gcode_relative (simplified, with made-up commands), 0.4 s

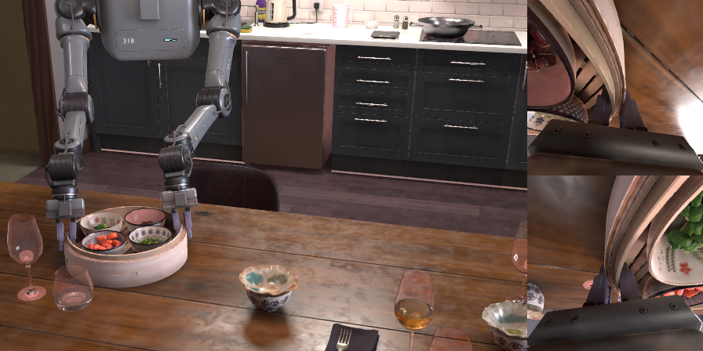R 692 -232 815, 42 0 -91, -9 99 -4, 19. L 662 74 814, 41 9 -91, -11 99 4, 20. Base. Camera 2334 60 1637, -92 13 -36, 14 99 0

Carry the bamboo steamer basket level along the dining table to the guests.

T1 G91 G1 X0.2 Y1.2 Z29.8 A0.0 B0.0 C0.0 S0.0
T2 G91 G1 X0.5 Y0.9 Z29.7 A0.0 B0.0 C0.0 S0.0
